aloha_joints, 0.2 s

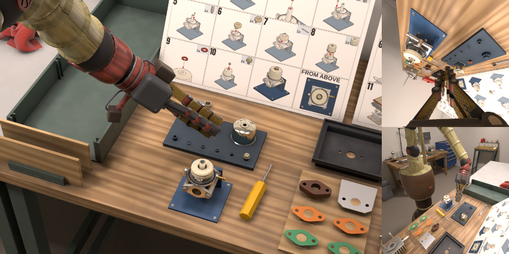R joints -3 11 58 74 -69 52 110, 637 -168 99, 18 -73 -66, 85 46 -27, 0. Torso joints 246. Base. Camera -183 -324 947, 68 16 -71, 25 -97 2
[-0.059, 0.196, 1.006, 1.284, -1.196, 0.913, 1.922, 0.00, 0.246, 0.000, 0.000, 0.000]

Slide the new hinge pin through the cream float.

[-0.145, 0.179, 1.019, 1.340, -1.303, 1.014, 1.826, 0.00, 0.246, 0.000, 0.000, 0.000]
